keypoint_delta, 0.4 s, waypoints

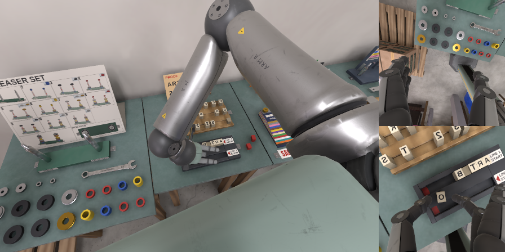R 12 634 296, 13 91 40, 98 -7 -16, 41, tips 0 -30 145, 23 101 131, 0 28 146, -23 97 134. L -522 333 26, 0 100 0, 92 0 39, 126, tips 0 76 145, 23 -74 147, 0 -74 147, -23 -74 147. Base. Head -23 56. Camera 1509, 0 83 56, 100 0 0

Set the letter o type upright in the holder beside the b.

R491494513517507491517505460t500500500i500502498m500499500r500506495 L500500500501500501501500501 B500500500 E501500
